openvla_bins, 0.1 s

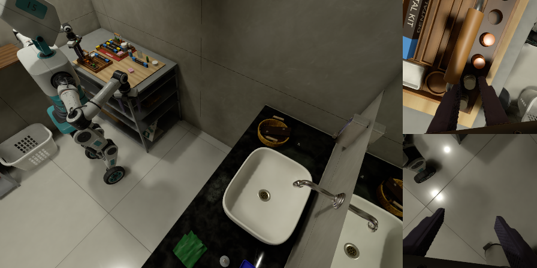R -435 -150 1318, -2 59 80, 100 0 2, 87. L -1071 -691 1870, -1 59 80, -11 80 -59, 30. Base. Camera 2007, 1 -60 -80

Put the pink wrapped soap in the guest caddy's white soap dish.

128 128 128 128 128 128 172 128 117 114 128 128 128 60 128 128 128
